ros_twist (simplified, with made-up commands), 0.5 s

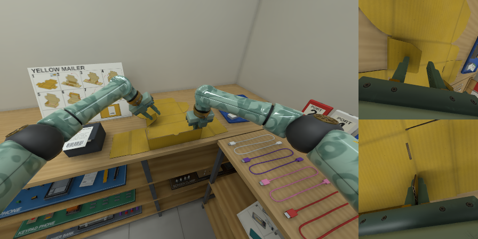R 644 -84 16, 20 6 -98, 28 -96 0, 2. L 720 130 54, 26 -48 -84, 18 -83 53, 40. Base. Head 0 37. Camera 206 0 412, 80 0 -60, 0 -100 0

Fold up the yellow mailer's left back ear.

right_twist: {linear: {x: 0.000, y: 0.000, z: 0.000}, angular: {x: 0.00, y: 0.00, z: 0.00}}
right_gripper: {position: 0.000}
left_twist: {linear: {x: 0.002, y: -0.006, z: 0.000}, angular: {x: 0.13, y: 0.03, z: 0.02}}
left_gripper: {position: 0.040}
cmd_vel: {linear: {x: 0.000, y: 0.000}, angular: {z: 0.000}}
head: {pan: 0.00, tilt: 0.00}
